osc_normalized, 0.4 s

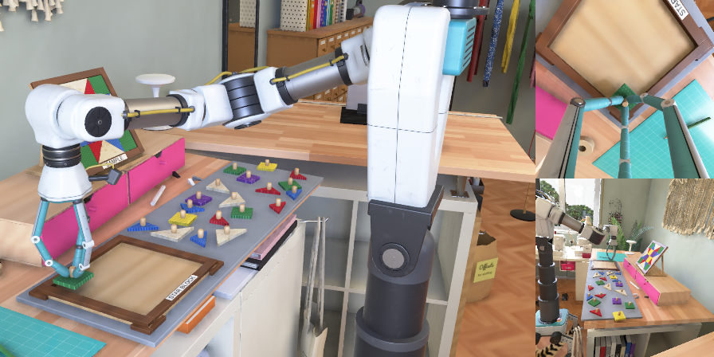R 555 135 51, 0 0 -100, -26 97 0, 6, tips 0 -9 198, 8 5 198, -9 5 198. Base. Camera -99 801 572, 37 -86 -36, -91 -41 4

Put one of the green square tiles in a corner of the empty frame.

[0.008, -0.004, -0.073, 0.000, 0.000, 0.000, 0.84, 0.000, 0.000, 0.000, 0.000, 0.000, 0.000, 0.000, 0.000, 0.000, 0.000, 0.000, 0.000]
